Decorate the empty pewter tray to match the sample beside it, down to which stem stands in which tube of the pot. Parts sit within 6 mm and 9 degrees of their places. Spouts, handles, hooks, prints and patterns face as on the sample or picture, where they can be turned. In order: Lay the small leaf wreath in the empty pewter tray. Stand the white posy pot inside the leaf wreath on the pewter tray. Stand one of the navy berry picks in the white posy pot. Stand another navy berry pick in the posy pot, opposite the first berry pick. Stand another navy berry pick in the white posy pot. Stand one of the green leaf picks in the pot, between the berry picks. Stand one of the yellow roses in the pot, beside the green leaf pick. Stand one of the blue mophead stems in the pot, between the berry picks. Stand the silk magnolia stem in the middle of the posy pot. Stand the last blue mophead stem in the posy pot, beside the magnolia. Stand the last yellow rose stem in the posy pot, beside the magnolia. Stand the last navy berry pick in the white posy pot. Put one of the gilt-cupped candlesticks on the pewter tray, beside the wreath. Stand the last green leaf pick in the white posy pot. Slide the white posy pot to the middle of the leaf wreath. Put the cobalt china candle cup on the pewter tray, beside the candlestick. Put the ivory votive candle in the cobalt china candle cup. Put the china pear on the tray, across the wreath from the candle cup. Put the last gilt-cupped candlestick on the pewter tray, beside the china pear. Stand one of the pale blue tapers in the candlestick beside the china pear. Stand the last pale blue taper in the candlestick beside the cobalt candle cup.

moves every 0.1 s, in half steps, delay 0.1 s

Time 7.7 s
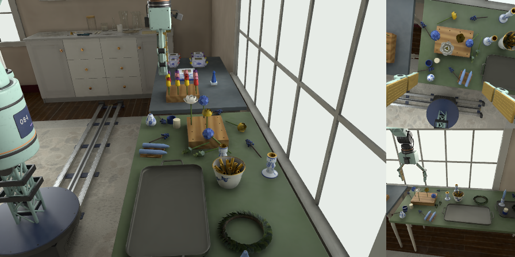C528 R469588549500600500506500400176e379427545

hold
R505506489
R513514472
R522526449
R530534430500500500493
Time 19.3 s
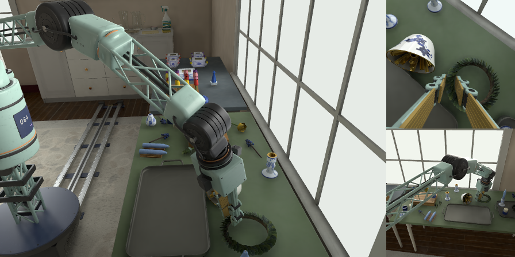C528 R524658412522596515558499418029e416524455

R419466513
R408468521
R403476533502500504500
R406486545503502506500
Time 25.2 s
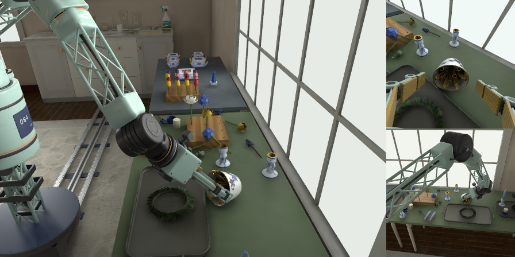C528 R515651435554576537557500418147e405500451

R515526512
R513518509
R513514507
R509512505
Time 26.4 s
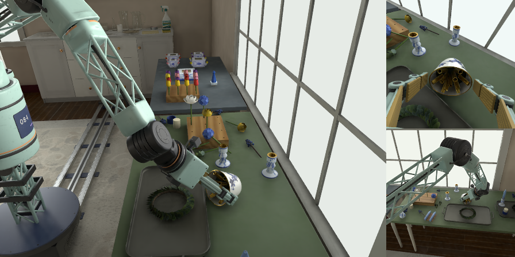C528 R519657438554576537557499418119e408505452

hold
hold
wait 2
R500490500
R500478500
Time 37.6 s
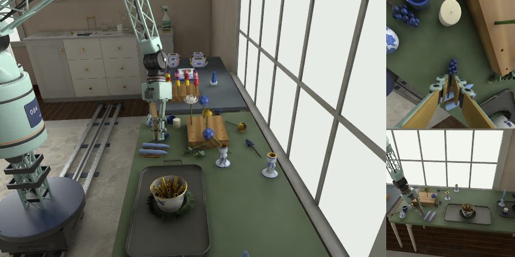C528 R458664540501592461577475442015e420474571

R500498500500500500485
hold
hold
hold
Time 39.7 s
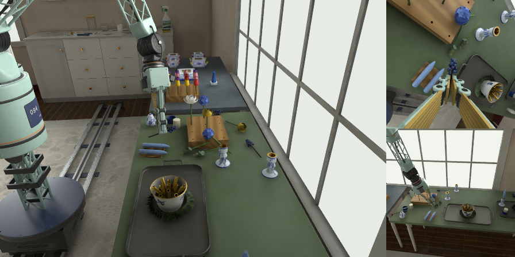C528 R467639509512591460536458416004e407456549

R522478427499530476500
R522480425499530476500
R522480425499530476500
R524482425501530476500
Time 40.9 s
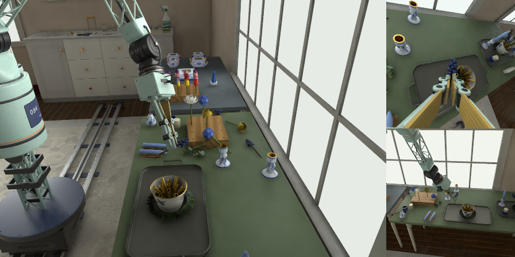C528 R482628459527583451452468418004e401457522

R523488423503528473500
R523490421503528473500
R521492421503528473500
R519494421503528473500
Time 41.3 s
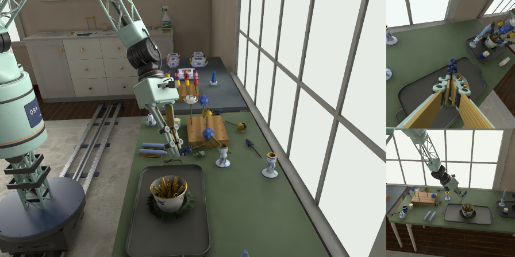C528 R486627445531580449434479428004e400460514

R519498421503528473500
R521506415501526474500
R516512412501524476500
R511522420502518480500
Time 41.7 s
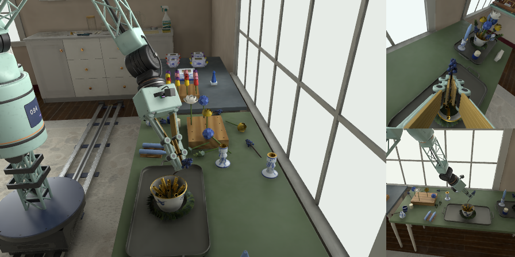C528 R489628427534576445418494442004e401466504

R507526435500510486500
R501528460
R500526478498502496500
R496518496
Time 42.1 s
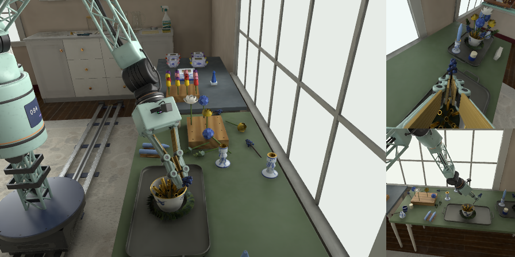C528 R490633417536575444415500447004e401473497

R498512502498500500500
hold
hold
R500500500
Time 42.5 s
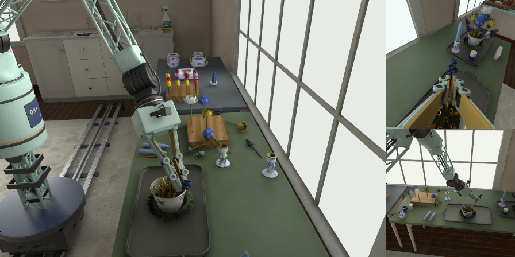C528 R490635418536574443415500447004e402474497

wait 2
R498502500
R498504500
R496506502
R496508504
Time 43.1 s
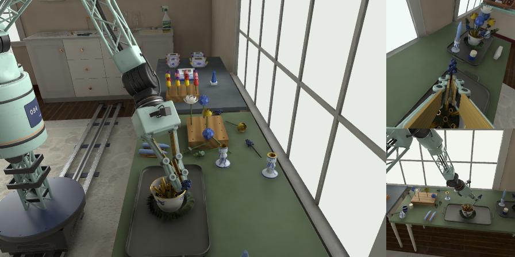C528 R489635418536574443415500447004e402474497

R497508506
R498508504
R498506504
R496506504
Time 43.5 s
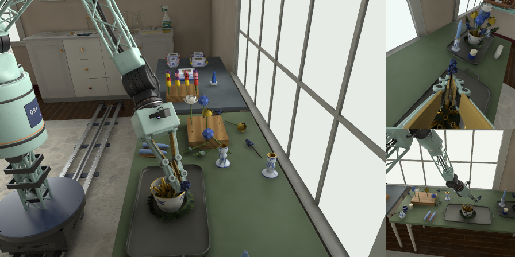C528 R489637419536574443415500447004e403475497

R497508506
R497510506
R495510507
R495510507
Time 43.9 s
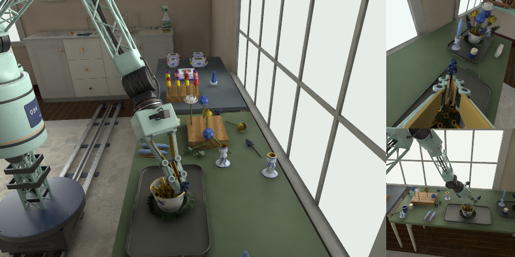C528 R488639420536574443415500447004e404475498

R495510507502500500500
R497510506
R496508504
R497510506
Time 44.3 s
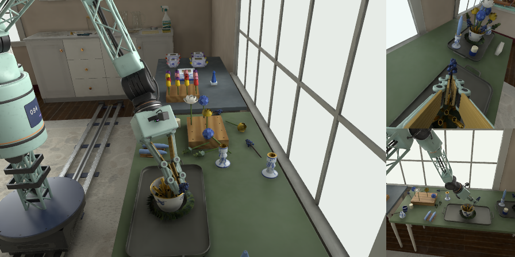C528 R487640421536574444415500447004e404476498

R497510506
R497510506
R495510507
R495508507500500500511
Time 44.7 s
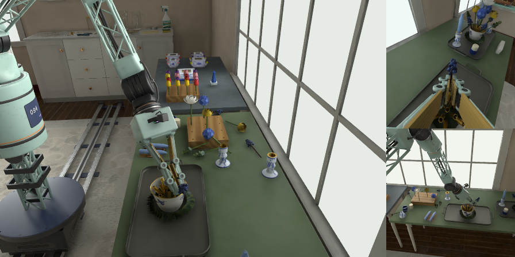C528 R486643423536574444415500447004e405477498

hold
hold
R500502500
hold
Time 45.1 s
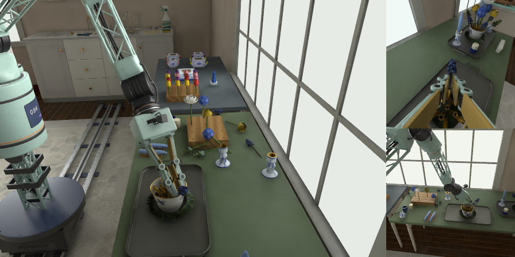C528 R486643423536574444415500447017e405477498

hold
hold
R497490506
R492480515
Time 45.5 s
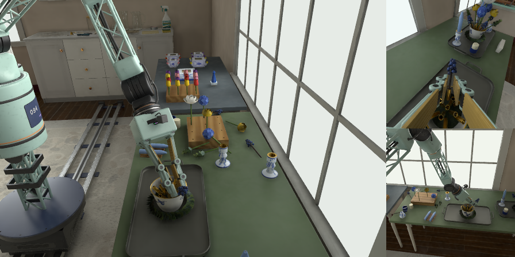C528 R486643423536574444415500447017e405477498

R485468524
R483464530
R490464537
R503470544
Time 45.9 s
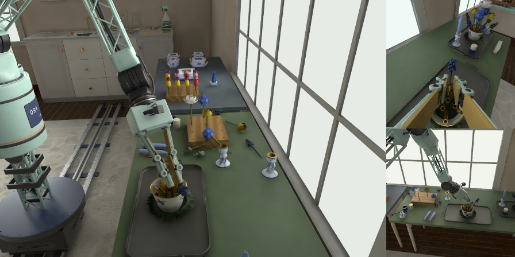C528 R483636430537574444416501446017e402469503

R522480554
R540484566
R558488582
R566492589500502502500
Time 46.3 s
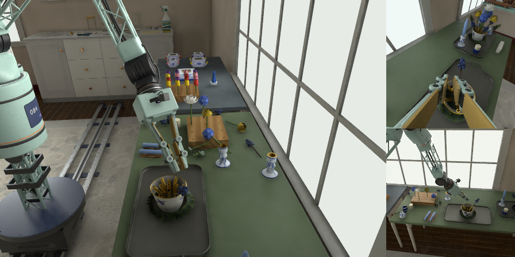C528 R490632443536574444416501446017e405467513

R573496590502504500500
R576500588506506499497
R578504586508506499500
R580506586510506499500
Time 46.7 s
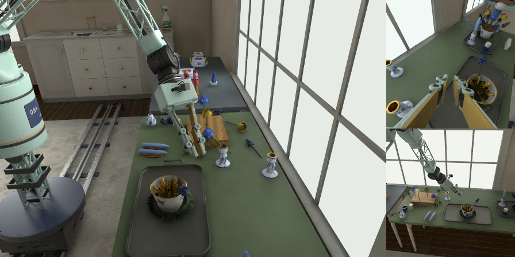C528 R506632462533576445413502450014e413471527

R582510583512506497500
R582512581512506497500
R583514579510506497500
R584514581510506499500
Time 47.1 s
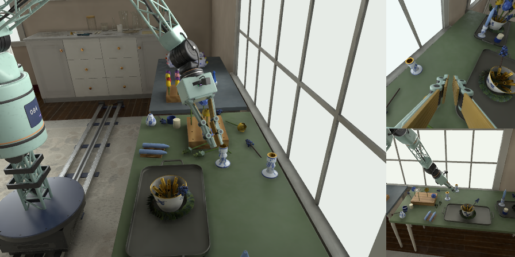C528 R523634479531580449411505455014e420479538

R583518579510508499500
R581520577510508497500
R581524579509506495500
R577528580509506495500
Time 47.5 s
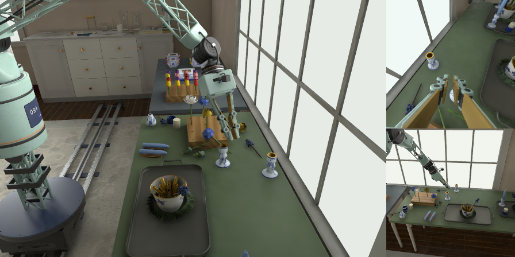C528 R540639496527584453408508462014e428491547

R573534580510506497500
R569542579510506497500
R562546569508504497500
R553546558504504496500
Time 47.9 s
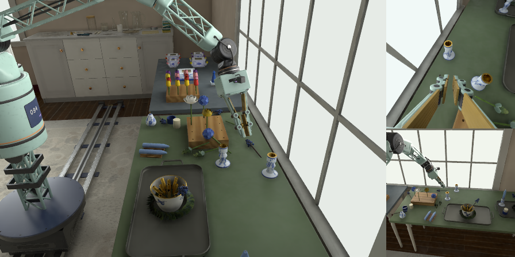C528 R554646513524587457406510468014e435509556

R541546540502502496500
R527540521
R515524504
R506512499
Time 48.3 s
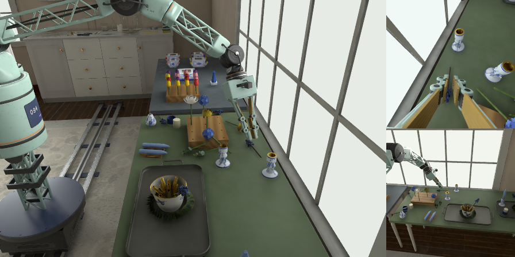C528 R560655519523587457405510469014e438522559

R502502496
hold
hold
hold
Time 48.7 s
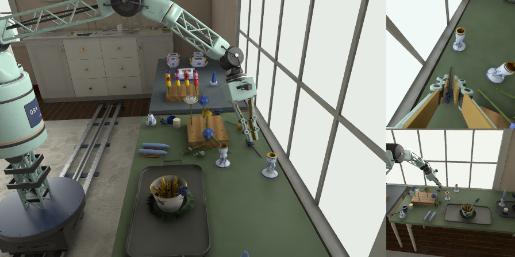C528 R561655519525587457406512469014e438521559

R504510498502500498500
R507522495
R509532493
R509534493
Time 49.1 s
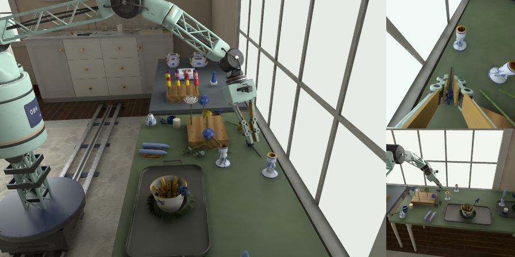C528 R562659518525587458406512469014e439525558

R505528493
R503524494
R504516496
R504512498
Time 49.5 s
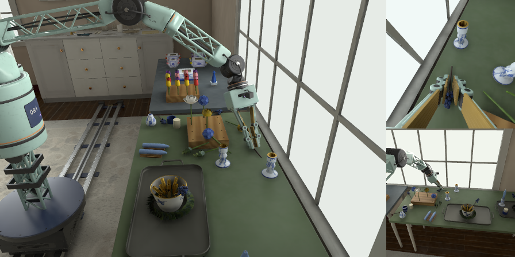C528 R563664517525587458406512469014e440530557

R502506498
R500500500
hold
R500500500500500500486
hold
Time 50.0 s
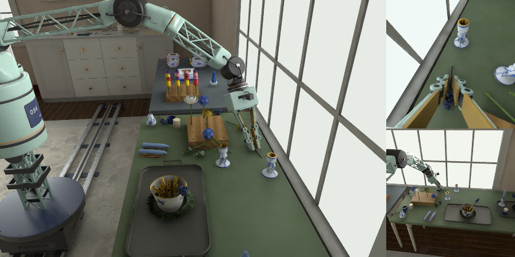C528 R563665517526587458406513469014e440531557

hold
hold
hold
hold
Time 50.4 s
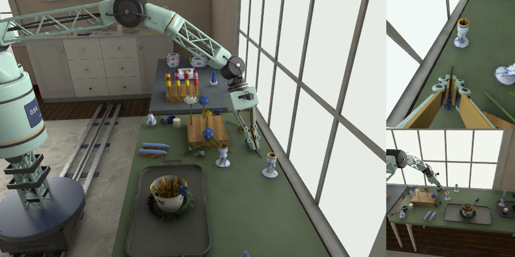C528 R563664517526587458406513469004e440531557

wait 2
R500488500
R498474498
R487460493
R476454483
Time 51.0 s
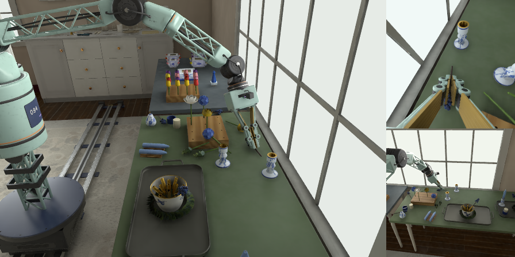C528 R563661516526587458406513469004e439526557

R458446468
R443440458
R430440450505500506500
R423440446507498511500
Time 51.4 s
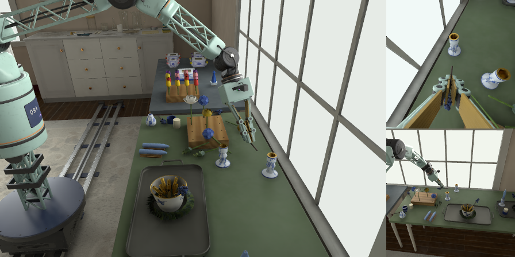C528 R553650510528586458406514468004e433505552

R417446441510496521500
R415450441515492526500
R413460439518490530500
R409466442522488532500
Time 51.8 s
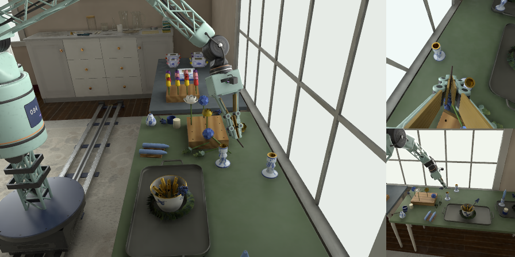C528 R536639498519592465407505463004e426489540

R407476442522486532500
R405480442522486532500
R403486441521486530500
R403488441523486530500
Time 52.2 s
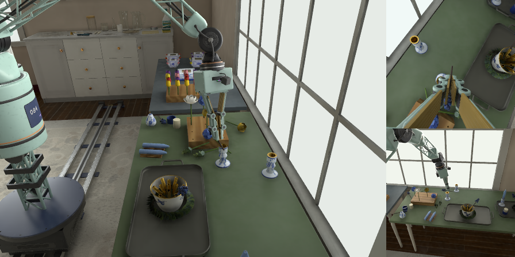C528 R517633486503598479412493454004e419483526

R403490441525486529500
R405492440525486529500
R405496440525486527500
R405496440525486527500
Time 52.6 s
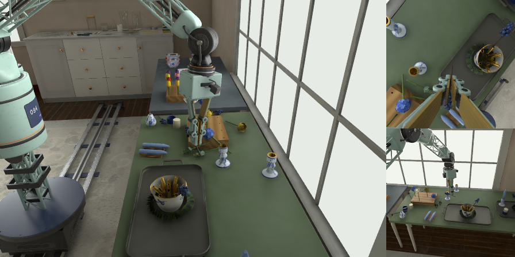C528 R496631473487599495419486443004e415483511

R405496440523486526500
R409500440523488524500
R421502444518492518500
R436508451512494513500
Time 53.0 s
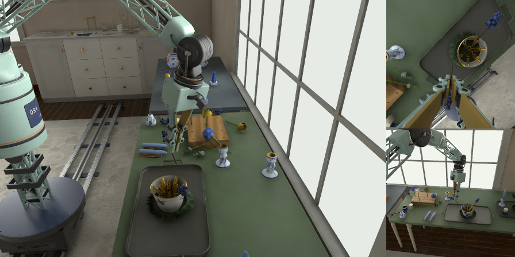C528 R477630461472596509427485434004e410488497

R455512461505496509500
R477516470
R492516483
R499510492
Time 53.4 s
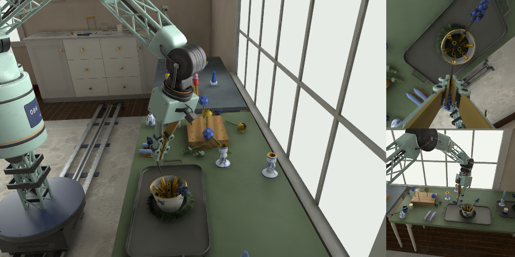C528 R469633453468594512429484432004e409491492

hold
hold
hold
R502500500
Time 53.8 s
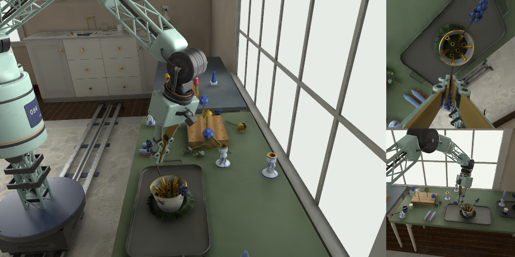C528 R469634452467594511429484431004e410492492

R504502498502498498500
R504504496
R504506496
R504506496
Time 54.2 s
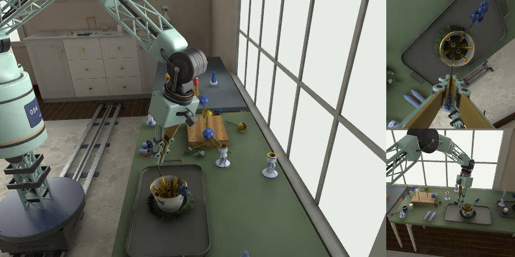C528 R470634452468594512430485431004e410493491

R504506496
R504506496
R504508496
R504508496
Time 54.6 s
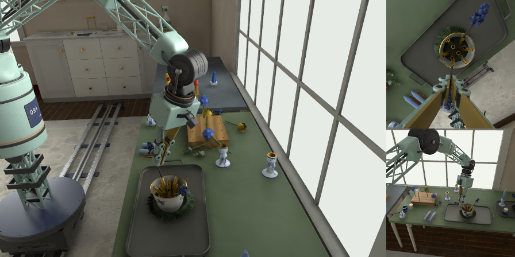C528 R470636451468594512430485431004e410494491

R503510494
R503510494
R503510494
R503508494
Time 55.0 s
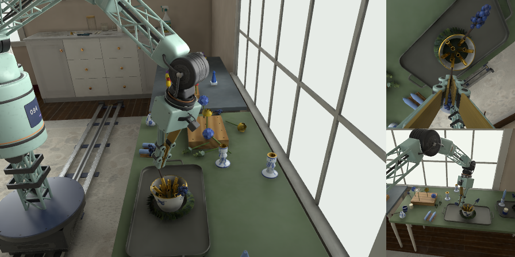C528 R471638450468594512430485431004e411497490

R503508494
R503508494
R505510493
R505510493
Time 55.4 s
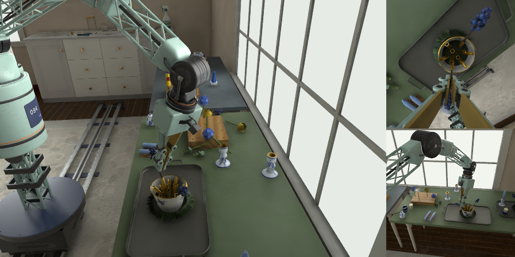C528 R472639448468594512430485431004e412499489

R503510494
R503508494
R503508494
R503508494
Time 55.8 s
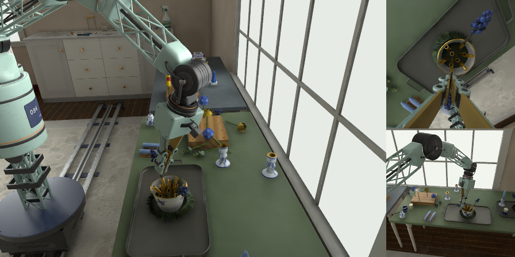C528 R473641447468594512429485431004e412502488

R503508494500500500511
hold
hold
hold
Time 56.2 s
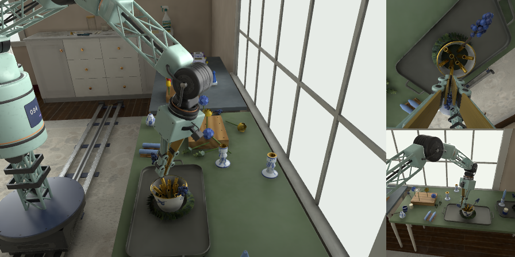C528 R473643446468594512430485431017e412504487

hold
hold
hold
R504490498
R508478497
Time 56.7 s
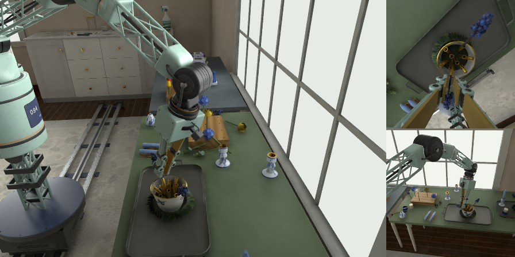C528 R474642446468594512430485431017e412503488

R513462494
R516454496
R521452504
R522458518
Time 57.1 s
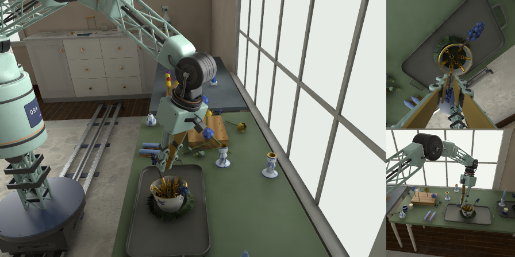C528 R477633446468594512429485431017e412501489

R529470541500498500500
R535474562500496500500
R544478584502492498500
R547480593504486496500
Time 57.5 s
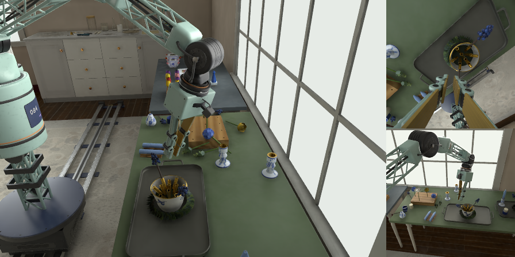C528 R484627457469594511431486429017e415498496

R548480601505478493500
R548482603507472491500
R548482601507470489500
R549484599507470489500
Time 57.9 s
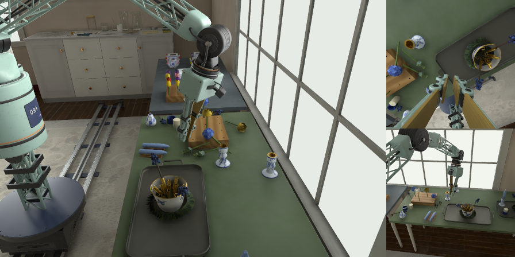C528 R494624479472596509446492417017e418492510

R550484601507468489500
R548490603507468489497
R548492603507468491497
R548494601507468491500
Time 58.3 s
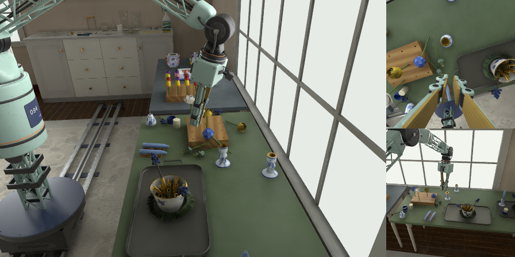C528 R504621500477597506466498406017e421488524

R550498601505468491497
R548500603505468489500
R548504603505468489500
R546506602505468491500
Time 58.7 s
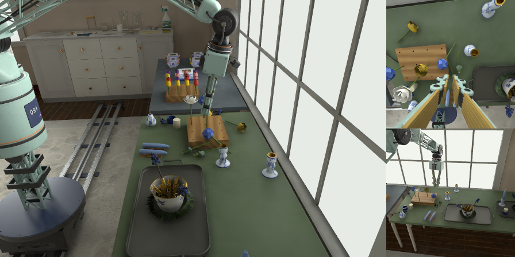C528 R514621522481598504490502401014e425488538

R548510603503466492500
R548516603503466492500
R542520604503468492500
R538522602503468492500
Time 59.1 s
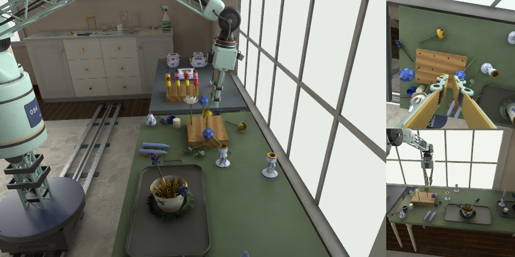C528 R524624543485599501515503401014e429493552

R532524605503466492500
R528530606501466492500
R520538604501468494500
R514542605501468494500
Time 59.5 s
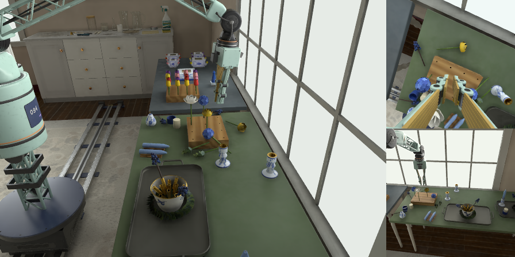C528 R529630565489599498538503408014e431497566

R504546602501466494500
R493552599501466494500
R483556597501470494500
R478558593499474494500
